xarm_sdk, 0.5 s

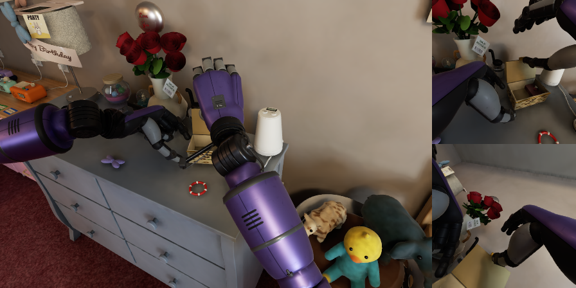R 921 244 222, 76 50 -43, 28 35 90, 90, tips 26 24 218, 37 140 220, 7 140 219, -22 141 213, -48 144 191. L 809 305 56, 26 -55 -80, -94 -35 -7, 59, tips 27 -23 218, 27 -140 219, 11 -76 129, -17 -71 116, -37 -68 104. Camera 232 -207 644, 67 42 -61, 49 -87 -6
right.set_servo_cartesian([920.7, 243.6, 221.6, 115.5, 7.4, 126.8])
right.set_gripper_position(454)
right.move_thumb(26.3, 24.0, 218.0)
right.move_index(36.5, 139.6, 219.5)
right.move_middle(7.2, 140.2, 219.0)
right.move_ring(-21.7, 140.8, 212.8)
right.move_little(-48.2, 144.2, 191.4)
left.set_servo_cartesian([809.4, 305.1, 55.9, -174.8, -37.0, -72.8])
left.set_gripper_position(298)
left.move_thumb(26.6, -22.9, 217.8)
left.move_index(26.7, -139.7, 219.5)
left.move_middle(10.9, -76.3, 129.5)
left.move_ring(-17.3, -70.6, 115.6)
left.move_little(-37.1, -67.9, 104.3)

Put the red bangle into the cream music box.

right.set_servo_cartesian([894.6, 175.0, 248.4, 117.8, 6.8, 129.4])
right.set_gripper_position(453)
right.move_thumb(26.2, 24.2, 218.0)
right.move_index(36.5, 140.4, 219.2)
right.move_middle(7.2, 140.4, 218.7)
right.move_ring(-21.7, 140.6, 212.8)
left.set_servo_cartesian([768.3, 295.2, 87.5, -167.6, -24.3, -92.7])
left.set_gripper_position(161)
left.move_thumb(26.7, -40.5, 204.2)
left.move_index(28.7, -116.0, 198.3)
left.move_middle(10.9, -76.2, 129.0)
left.move_little(-37.3, -68.7, 104.2)
